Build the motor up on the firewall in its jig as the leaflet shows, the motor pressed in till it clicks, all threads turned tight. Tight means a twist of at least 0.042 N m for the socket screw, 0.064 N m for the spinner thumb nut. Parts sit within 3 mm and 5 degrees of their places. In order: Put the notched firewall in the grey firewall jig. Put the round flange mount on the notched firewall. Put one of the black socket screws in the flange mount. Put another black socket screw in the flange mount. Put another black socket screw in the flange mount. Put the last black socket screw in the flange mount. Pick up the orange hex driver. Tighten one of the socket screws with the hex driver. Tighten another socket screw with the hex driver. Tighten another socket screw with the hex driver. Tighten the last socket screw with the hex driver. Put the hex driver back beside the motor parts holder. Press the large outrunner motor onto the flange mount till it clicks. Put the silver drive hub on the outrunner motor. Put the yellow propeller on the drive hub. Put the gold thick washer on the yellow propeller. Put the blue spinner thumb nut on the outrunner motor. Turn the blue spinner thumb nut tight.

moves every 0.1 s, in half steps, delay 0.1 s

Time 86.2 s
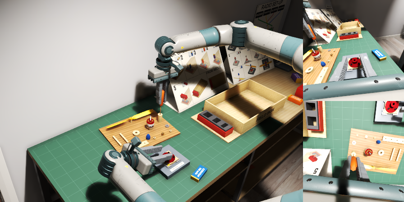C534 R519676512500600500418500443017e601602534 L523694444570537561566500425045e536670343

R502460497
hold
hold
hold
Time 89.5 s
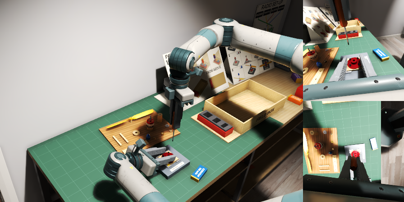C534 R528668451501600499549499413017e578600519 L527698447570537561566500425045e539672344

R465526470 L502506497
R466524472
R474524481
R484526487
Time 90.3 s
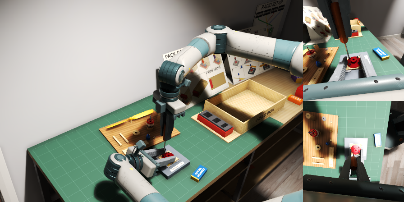C534 R521676446500600500555500416017e572605513 L527699446570537561566500425045e539672344

hold
hold
R500504500
R499510502
R499514502
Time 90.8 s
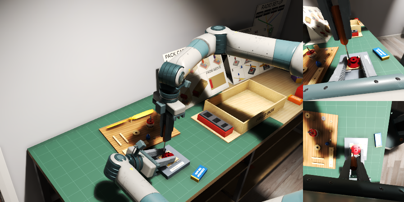C534 R521678446500600500555500416017e572605513 L527699446570537561566500425045e539672344

R499516502
R500516500
R501514498
R501512498
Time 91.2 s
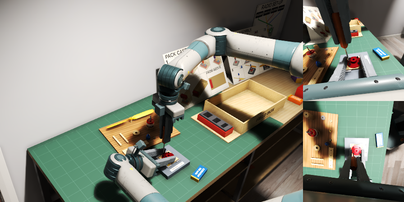C534 R520680447500600500555500416017e573607513 L527699446570537561566500425045e539672344

R501510498
R501508498
hold
R501504498
R499504497500508500500
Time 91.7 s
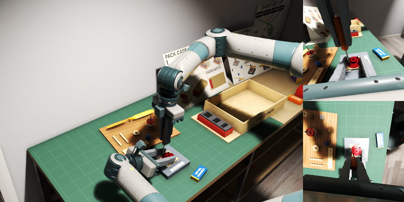C534 R520681447500600500555500416017e572607513 L527699446570537561566500425045e539672344

R499504497500542500500
R499504497500584500500e498510496
R501504498500618500500
R501504498502636501500
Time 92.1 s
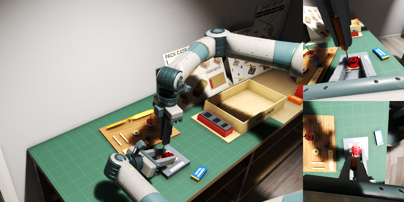C534 R520681446501600500534500406017e572608512 L527699446570537561566500425045e539672344

R501504498502644501500
R501502498502646501500
R501502498502646501500
R500502500502646501500e503516499
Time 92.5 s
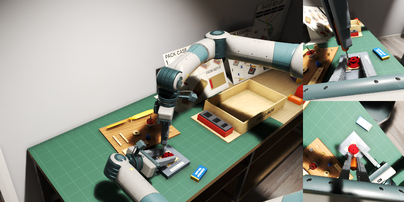C534 R520682446501600500461500408017e573611512 L527699446570537561566500425045e539673344

R500502500502646501500
R500502500502646501500
R500502500502648501500
R502502501502640501500
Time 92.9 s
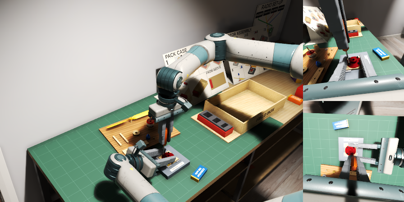C534 R520682446501600500408501460017e573613512 L527699446570537561566500425045e539672344

R502502501502604501500
R502502501502562501500
hold
hold
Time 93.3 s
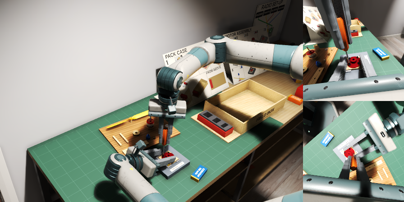C534 R520682446500600499401501512017e574615512 L527699446570537561566500425045e539672344

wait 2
R502498501
R502496501
R502490501
R502486501502494501500
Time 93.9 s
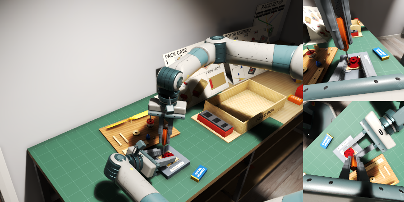C534 R520682446500600499401500515017e574615512 L527699446570537561566500425045e539673344

R503486499502458501500
R503490499500416500500
R502494497500382500500
R501496498500364500500
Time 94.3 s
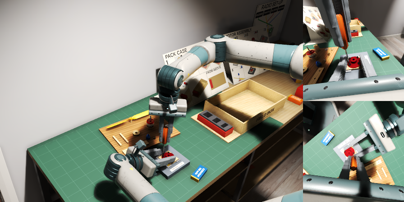C534 R520680446500600500400500491017e573613513 L527699446570537561566500425045e539673344

R501496498500358500500
R501498498500356500500e494480498
R501498498500356500500
R501498498500356500500
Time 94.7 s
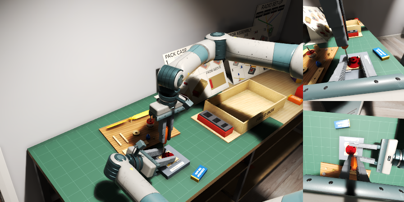C534 R520680446500600500440500420017e573610513 L527699446570537561566500425045e539673344

R501498498500354500500
R501498498498354499500
R501498498498354499500
R501498498500362500500
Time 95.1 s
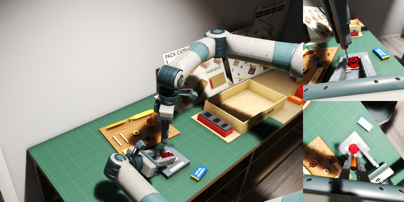C534 R520680446501600500503500400017e572608513 L527699446570537561566500425045e539673344

R503500499499398502500
R503504499499438502500
R503506499
R503508499
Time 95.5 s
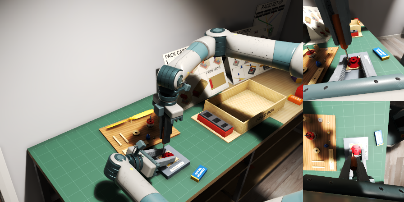C534 R520680447500600500553499415017e573607513 L527699446570537561566500425045e539673344

R503508499
R501506498
hold
R499504497500508500500
R499504497500544500500
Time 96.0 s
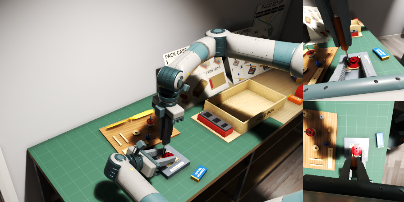C534 R520681447500600500555499416017e573608513 L527699446570537561566500425045e539673344

R499504497502586501500
R499504497502620501500
R501502498502638501500e499510497
R501502498502646501500
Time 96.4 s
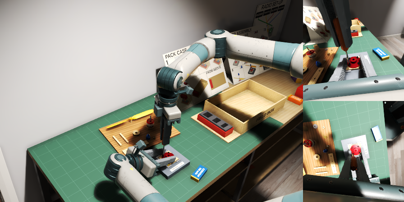C534 R520682446501600500516500401017e572609512 L527699446570537561566500425045e539673344

R501502498502648501500
R501502498502648501500
R500502500502648501500
R500502500500648500500
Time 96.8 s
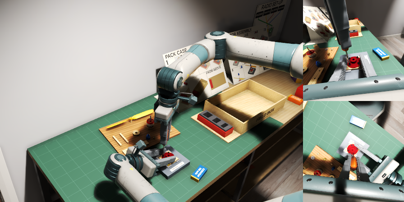C534 R520682446501600500436500424017e573611512 L527699446570537561566500425045e539673344

R500502500500650500500
R500502500502650501500
R502502501502650501500
R503502499503650499500
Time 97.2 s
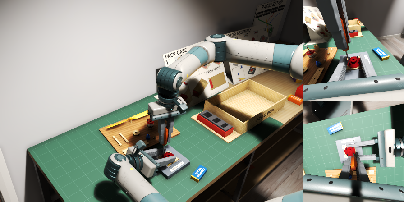C534 R520682446501600499400501491017e573614512 L527699446570537561566500425045e539673344

R502502501503648499500
R503502499503648499500
R503502499503648499500e501518496
R503502499503650499500
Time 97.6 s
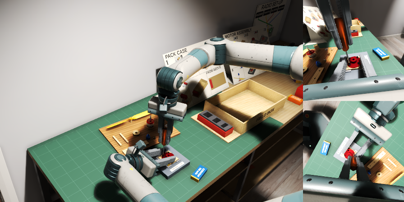C534 R520682446500600500423501563017e574617512 L527699446570537561566500425045e539673344

R503502499501650498500
R503502499501650498500
R503502499501650498500
R503500499501648498500
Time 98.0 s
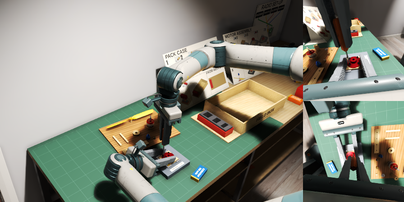C534 R520682446500600500480500598017e574620511 L527699446570537561566500425045e539673344

R503500499501648498500
R504500498501648498500
R504500498501648498500
R504500498500648500500
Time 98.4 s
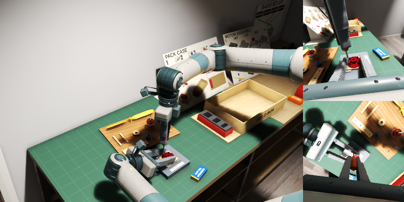C534 R520682446500600500563500578017e575624510 L527699446570537561566500425045e539673344

R504500498500648500500
R504500498500648500500e504526491
R502500497500640500500
R501500498498604499500
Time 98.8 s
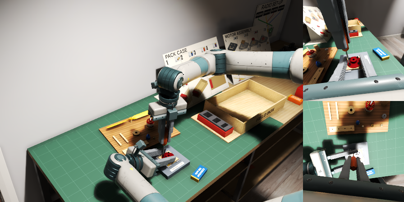C534 R520682447500600500598500521017e576628509 L527699446570537561566500425045e539672344

R501500498498562499500
hold
hold
hold
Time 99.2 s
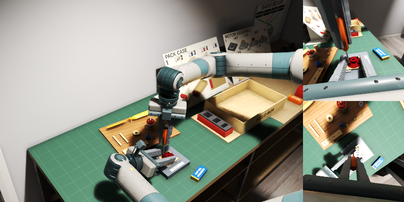C534 R520682447500600500599500485017e576630509 L527699446570537561566500425045e539672344

hold
R502498497500500500500
R502494497
R502490497
R502486497500492500500
